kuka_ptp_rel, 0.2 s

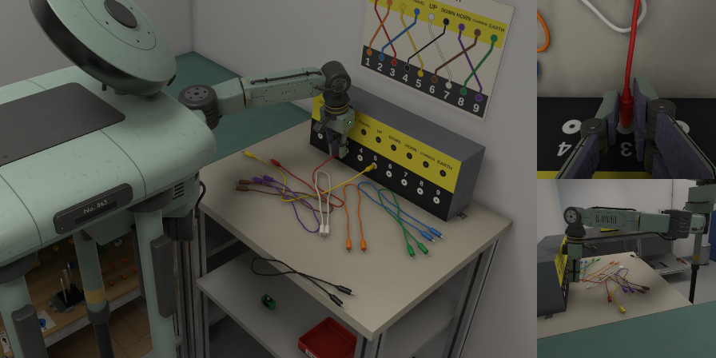R joints -48 97 86 78 -90 -86 -30, 868 86 63, 20 0 -98, 1 100 0, 12. Torso joints 618. Base. Camera -312 -833 997, 57 58 -58, 73 -68 3

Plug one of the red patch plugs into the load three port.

PTP_REL {A1 1.04, A2 -0.12, A3 0.02, A4 -1.77, A5 0.15, A6 -0.07, A7 0.76}
GRIP(0.0)
